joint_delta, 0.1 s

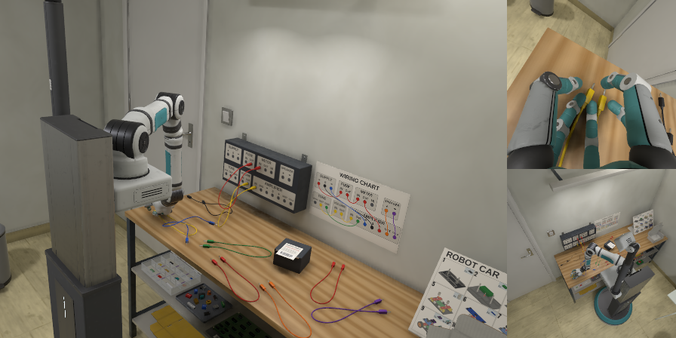R joints -34 76 99 -47 -47 112, 448 427 785, 15 75 -64, 89 -38 -24, 42, tips 0 -36 147, 35 -11 147, 22 30 147, -8 12 151, -13 -10 152. Torso joints 837. Base. Camera -544 -1134 1688, 68 65 -34, 71 -70 9

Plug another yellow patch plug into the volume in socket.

R500500500500501500499t500500500i500500500m500500500r495482494l510516493 B500500500
